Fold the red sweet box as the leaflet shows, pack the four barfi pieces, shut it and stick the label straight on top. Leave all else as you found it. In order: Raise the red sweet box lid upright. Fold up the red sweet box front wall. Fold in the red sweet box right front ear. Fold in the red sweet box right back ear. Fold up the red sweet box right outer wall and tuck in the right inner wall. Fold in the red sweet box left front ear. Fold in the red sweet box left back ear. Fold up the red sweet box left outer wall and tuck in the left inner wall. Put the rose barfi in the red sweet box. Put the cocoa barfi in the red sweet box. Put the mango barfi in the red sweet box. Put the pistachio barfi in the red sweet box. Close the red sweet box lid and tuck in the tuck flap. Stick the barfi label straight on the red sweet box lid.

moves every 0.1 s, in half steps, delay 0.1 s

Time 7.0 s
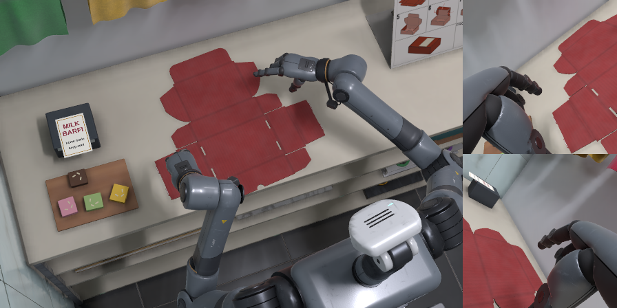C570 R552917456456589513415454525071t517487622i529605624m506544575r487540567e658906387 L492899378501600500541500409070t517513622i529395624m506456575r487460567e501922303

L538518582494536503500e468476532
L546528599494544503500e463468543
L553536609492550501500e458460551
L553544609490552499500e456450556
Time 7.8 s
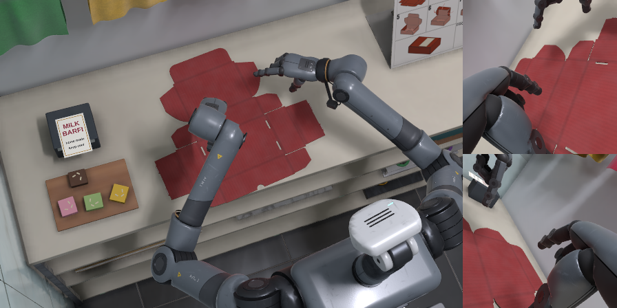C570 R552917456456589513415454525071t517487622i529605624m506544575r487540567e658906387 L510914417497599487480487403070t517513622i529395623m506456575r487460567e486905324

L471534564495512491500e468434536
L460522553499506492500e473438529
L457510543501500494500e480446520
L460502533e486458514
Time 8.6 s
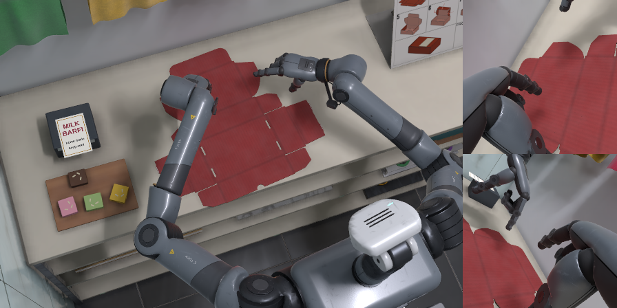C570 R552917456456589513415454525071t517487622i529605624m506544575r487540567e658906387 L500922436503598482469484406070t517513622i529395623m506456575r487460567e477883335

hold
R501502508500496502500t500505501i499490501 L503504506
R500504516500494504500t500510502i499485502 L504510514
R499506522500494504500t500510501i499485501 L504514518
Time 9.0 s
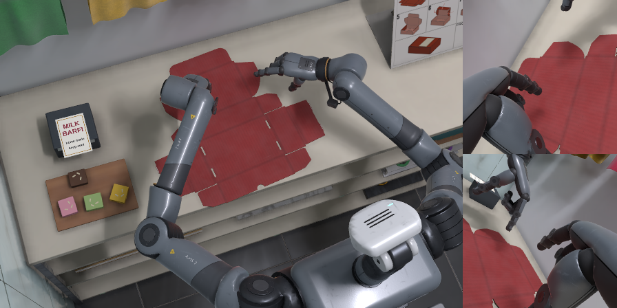C570 R552918457455588513415453523065t517490623i528599624m506544575r487540567e657906387 L500923437503598482469484406070t517513622i529395623m506456575r487460567e477883335

R495506523500494504500t500512500i499487500 L502514518
R492504521500494504500t500512500i499489500 L504514516
R492506519500494502500t500512500i499488500 L502514514
R492508519500494502500t500514500i499488500 L502514514
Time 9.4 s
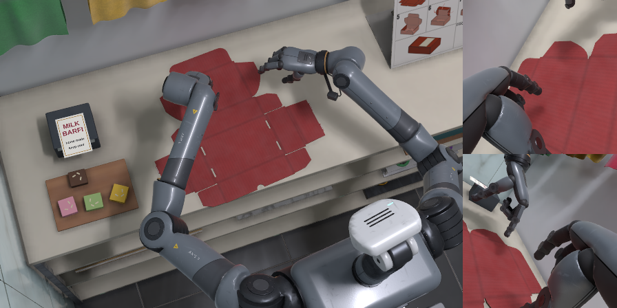C570 R551919462452587511415451520044t517503623i527584625m506544575r487540567e654904390 L501926441503598482469484406070t517513622i529395623m506456575r487460567e480883339

R492510519500494504500t500512500i499488500 L502514516
R492512521500494504500t500510500i500494500 L502516516
R492514519500494504500t500508500i500496500 L502516514502500500500
R492514517500494504500t500497500i500498500 L502514514
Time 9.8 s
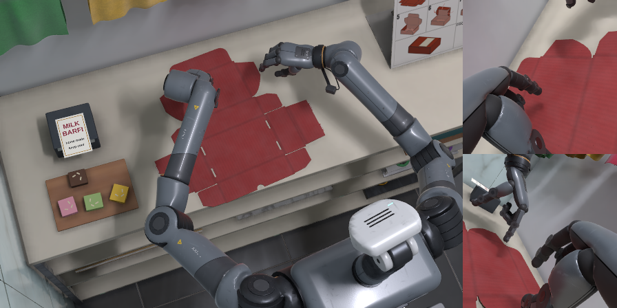C570 R549921467449586508416449515022t517518624i526570625m506544575r487540567e650903393 L502930444503598482469484406070t517513622i529395623m506456575r487460567e482883342

R492516517500494504500t500507499i499488497m500500498r500500499 L500514514
R492516515502494504500t500501500i500499500m500500499r500499500 L500516514
R492518515502494504500t500505500m500500501r500499500 L499518512
R491522511500494504500t501508499i500497499m500500501r500500499 L501518512
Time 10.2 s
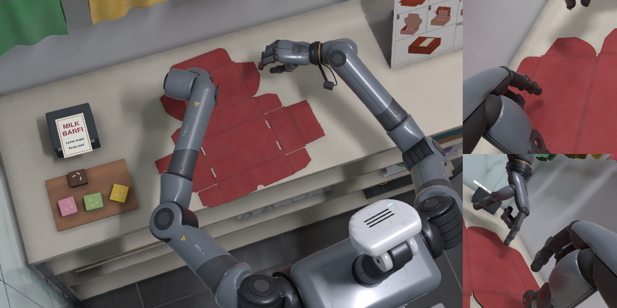C570 R547925470446584507417446510015t517522623i525564624m506544574r487540567e645903395 L502933447503598483469485406070t517513622i529395623m506456575r487460567e485884344

R491524509500494502500t500502500i500502500r500501500 L499516512
R491526507500494502500 L499516512
R491524505500494504500r500500501 L499516512
R492528503500494504500 L497518510
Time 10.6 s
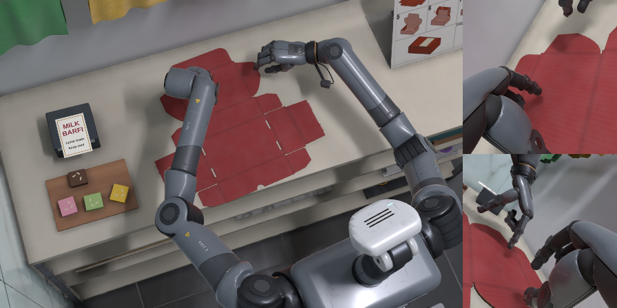C570 R545930472444583504418444506014t517525623i525567624m506544575r487541566e639902396 L502937450503598483469485406070t517513622i529395623m506456575r487460567e488884347

R494528503502494504500 L499518510
R494528503500494504500 L499520506
R494528501500494504500 L500524500
R496524500 L499526494
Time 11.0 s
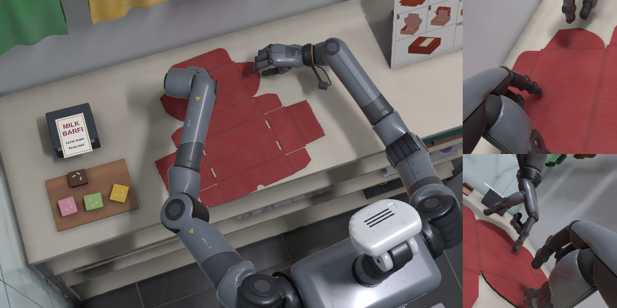C570 R544936473441581502419441502015t517524623i525568625m506544575r487540567e633902397 L501941452503598483469485406070t517513622i529395623m506456575r487460567e491884349

R500522498 L497528490
R502516500 L495534489
R500516502 L494540487
L497540490
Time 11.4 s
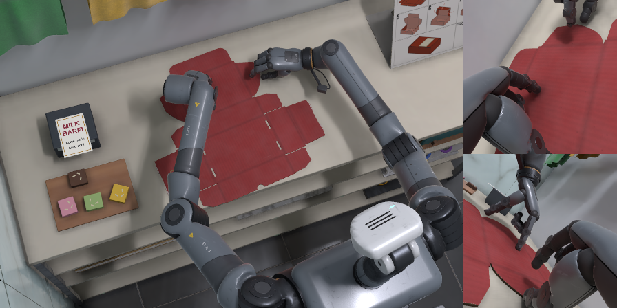C570 R543940472440580502420440501015t517524623i525568625m506544575r487540567e630901397 L501944451504599487469489406072t517513622i529391622m506456575r487460567e491886347

R497508506 L497538494490498503500i499506502
Li499508503
Li499508503
Li499509503
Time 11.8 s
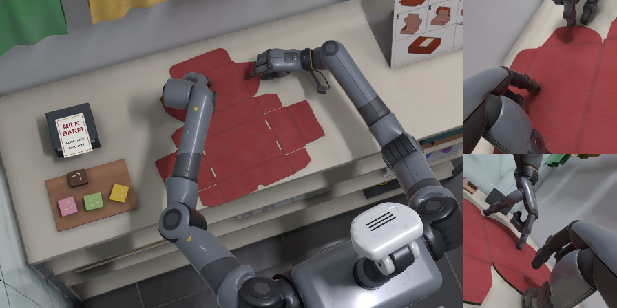C570 R543941472440580502420440501015t517525623i525568625m506544575r487540567e630901397 L501945450505599489469492405073t517513622i529390622m506456575r487460567e490888345

Li499510503
R497508508 Li499510503
R497510510 Li499512503
R495510511 Li499514504
R495510511t499497501 Li498515504
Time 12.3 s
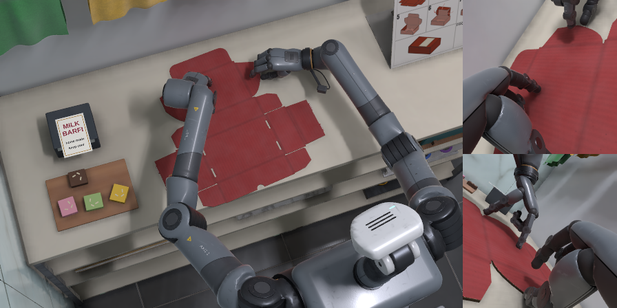C570 R543941472440580502420440501013t518526623i525568625m506544575r487540567e629901398 L501944451505599490469492405072t517513622i529391622m506456575r487460567e490888345

Li498517505
Rt498496501 Li498518505
Rt498495501
L497536492
R495514507500500498500t498494501 L499538490485502506500
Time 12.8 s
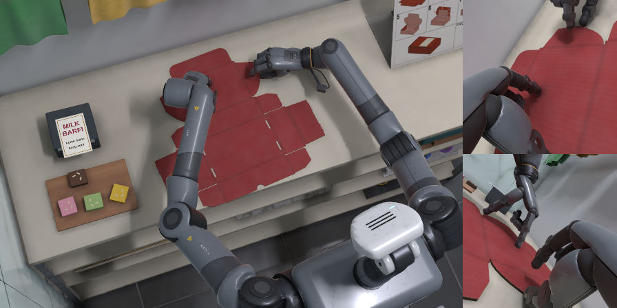C570 R543941473440580502420440501012t518527623i525568625m506544575r487540567e629900398 L501944451505599490469492405071t517513622i529393623m506456575r487460567e490888346

R491516507 L501540490
R489516505498500498500t497493501 L503540490484502504500
R486516504t497492501
R486518504 L503540492
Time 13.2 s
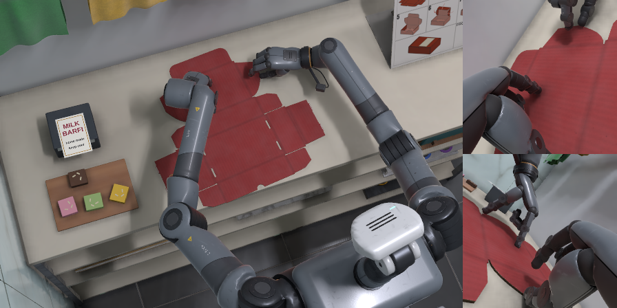C570 R543941473441581502419441501013t517526623i525568625m506544575r487540567e628900399 L502944451505599490469492405071t517513622i529393623m506456575r487460567e490888346

R486520504 L503540492
R484520502
R484520502500500500500 L503540492
L505540491
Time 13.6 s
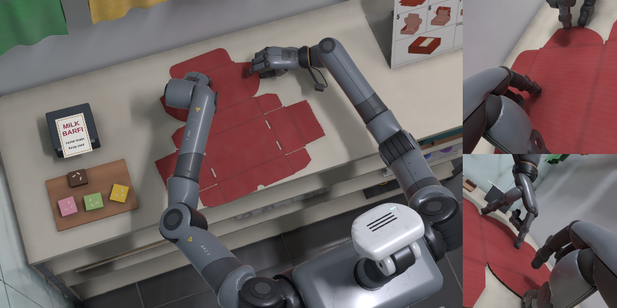C570 R542940473442581502419442501017t517522624i525568625m506544575r487540567e627899399 L502944451505599490470492405071t517513622i529394623m506456575r487460567e490888345

R486520504
R486518504t498498500
R486516504t498499500
R488514503t498501500
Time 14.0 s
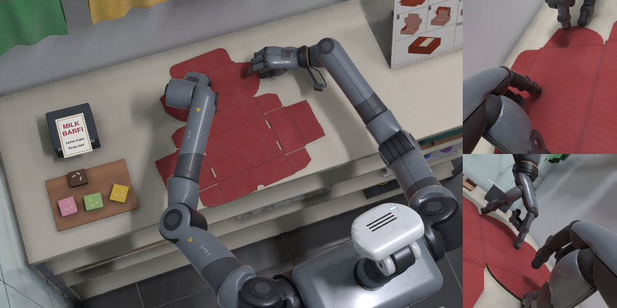C570 R541940473442582502418442501020t517520624i525568625m506544575r487540567e627900399 L502944451504599490470492405071t517513622i529394623m506456575r487460567e490888345

R490512503t498503500 L505540491
R490508503t498504500
R491506505498500500500t499505500
R491502505500500496500t499507499
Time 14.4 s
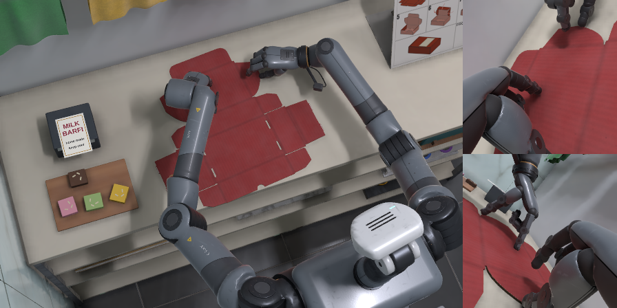C570 R541940473443582502418443502021t516518624i525568625m506544575r487540567e628900399 L502944451505599490470492405071t517513622i529394623m506456575r487460567e490888345

R488498503499500494500t500508499
R488494503499500492500t500510499 L503540490
R486490504501500492500t501511499
R484488502501498490500t501512498 L501540490
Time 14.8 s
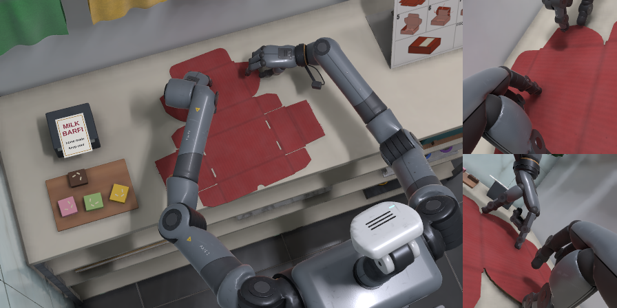C570 R540938473448585502415448502021t515518624i525568625m506544575r487540567e628899399 L502944451505599491470492405071t517513622i529394624m506456575r487460567e490888345

R482488500499498488500t501513498
R478488501498500486500t501514498e499482512
R476488499500500484500t502514497
R473488497500498484500t502515497 L501540488
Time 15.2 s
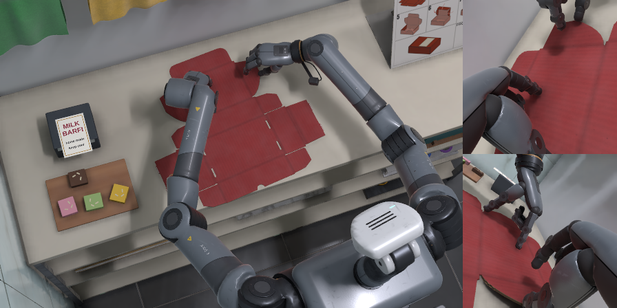C570 R539936472456590502410456502020t515519624i525568625m506544575r487540567e629897401 L502944451505599490470492405070t517513622i529395624m506456575r487460567e490888345

R470490498498498484500t503516497
R467492496498500484500t503516497
R471494495498500486500t503517497 L499540488
R488494497499498492500t503517497
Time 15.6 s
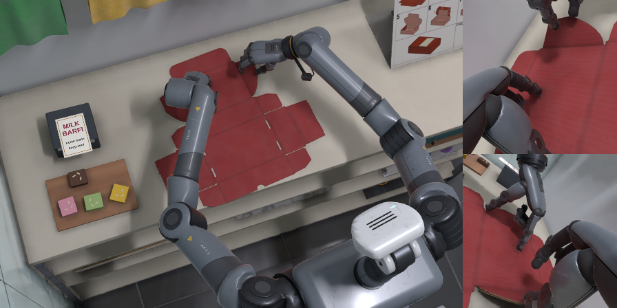C570 R536932471470595502405470503018t516521624i525568625m506544575r487540567e627893403 L502944451505599490470492405071t517513622i529395624m506456575r487460567e490888345

R504492502498500498500t503516497
R515496508494506497500t501505499 L499540490
R522498516491510493500t499492502 L499540490
R520500516491512491500t498488502
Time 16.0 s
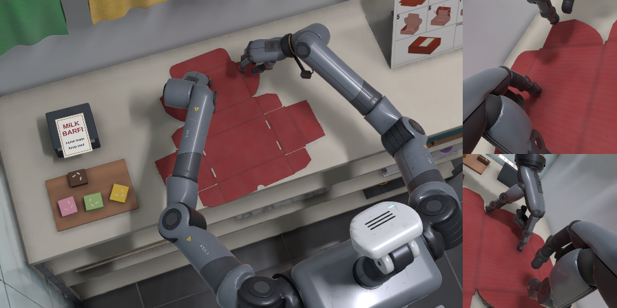C570 R537930471474596500404474506003t519536621i525568625m506544575r487540567e628892404 L502944451505599490469492405071t517513622i529394623m506456575r487460567e490888345

R516502514491512491500
R507504509493508493500
R503506508 L499540490
hold
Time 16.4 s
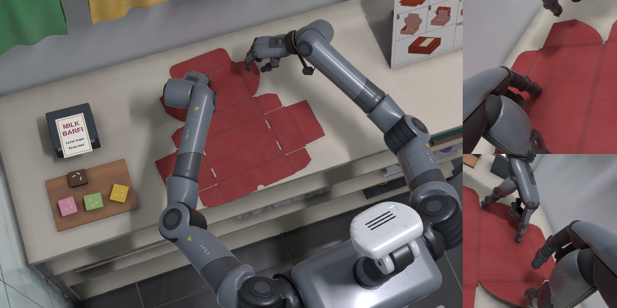C570 R541929472479598496403480514014t517525623i525568625m506544575r487540567e629890405 L502944451505599490469492405071t517513622i529394624m506456575r487460567e490888345

R497506506 L499540488
hold
hold
hold
hold
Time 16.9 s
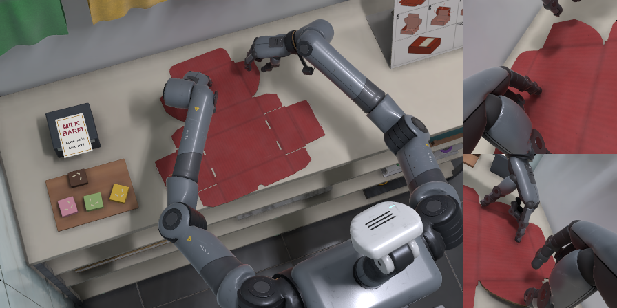C570 R541929472479598497403480514014t517525623i525568625m506544575r487540567e629890405 L502944451505599490469492405071t517513622i529394624m506456575r487460567e490888345

R498504504
hold
R498504504
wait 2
R499506506498500500500t500499500i500501500 L501538490
R509504511492506501500t500493500i501507500 L501528494
R522502518486514502500t500487500i501512500 L502516498
